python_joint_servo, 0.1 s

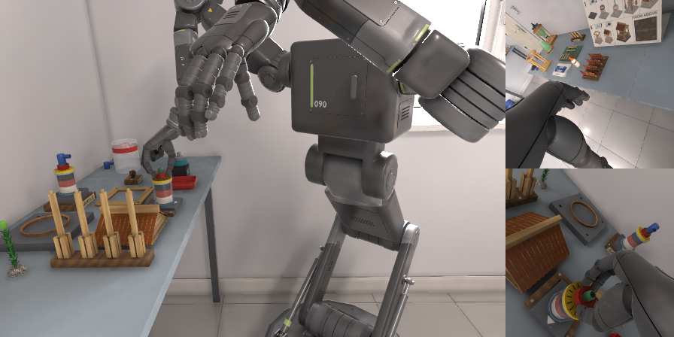R joints -26 138 -19 135 24 -41 143, 340 -417 120, 1 0 -100, 82 -58 0, 24, tips 15 27 124, 24 65 125, 6 66 125, -10 43 56, -22 42 51. L joints 86 21 -52 91 49 -106 51, 552 92 351, 0 0 -100, -100 0 0, 96, tips 15 12 123, 21 -106 124, 4 -106 125, -13 -107 122, -28 -104 102. Torso joints 310. Base. Camera 837 397 419, -71 -64 -31, -66 75 -3
right.servo_j([-0.462, 2.411, -0.340, 2.359, 0.419, -0.711, 2.500])
right.gripper.move(0.024)
right.move_thumb(0.015, 0.027, 0.124)
right.move_index(0.024, 0.065, 0.125)
right.move_middle(0.006, 0.066, 0.125)
right.move_ring(-0.010, 0.043, 0.056)
right.move_little(-0.022, 0.042, 0.051)
left.servo_j([1.498, 0.363, -0.903, 1.593, 0.857, -1.855, 0.884])
left.gripper.move(0.096)
left.move_thumb(0.015, 0.012, 0.123)
left.move_index(0.021, -0.106, 0.124)
left.move_middle(0.004, -0.106, 0.125)
left.move_ring(-0.013, -0.107, 0.122)
left.move_little(-0.028, -0.104, 0.102)
torso.move(0.310)
base.move(0.000, 0.000, 0.000)

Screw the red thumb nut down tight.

right.servo_j([-0.463, 2.413, -0.339, 2.361, 0.429, -0.720, 2.501])
right.gripper.move(0.009)
right.move_thumb(0.016, 0.038, 0.121)
right.move_index(0.023, 0.058, 0.123)
right.move_middle(0.006, 0.058, 0.123)
right.move_little(-0.021, 0.041, 0.052)
left.servo_j([1.498, 0.363, -0.902, 1.596, 0.859, -1.857, 0.886])
